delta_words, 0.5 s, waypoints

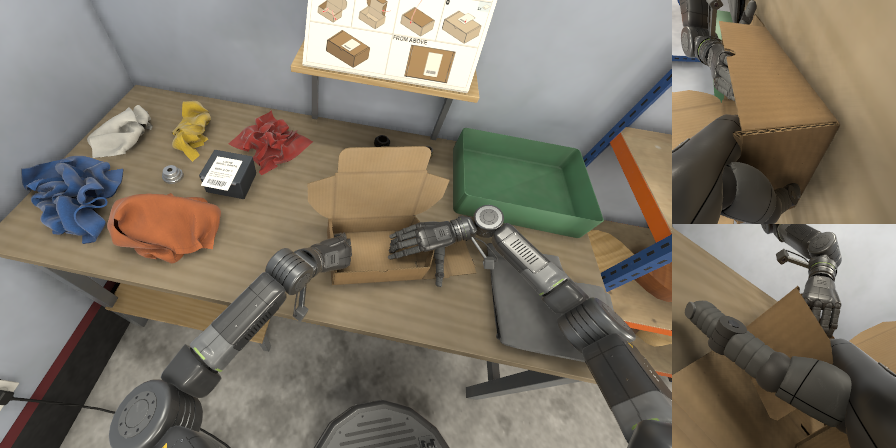R 241 742 406, -52 85 8, -82 -47 -33, 47, tips 118 39 55, 22 106 124, 4 94 125, -13 87 121, -29 103 103. L 32 707 386, -9 73 68, -99 -3 -10, 6, tips 16 -38 123, 20 -60 124, 5 -59 124, -12 -59 119, -26 -60 109. Base. Camera 734, 5 83 55, 100 -6 0

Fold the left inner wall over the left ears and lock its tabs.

R right 1 down 12 near 3 tipnear 1 tipleft 1 open 1t500500500i501501499m500500500l501501500 L right 1 down 11 away 1 tipaway 2 tipright 9 close 6t500488496i500504499m500504499r500497502l499499500 B500500500
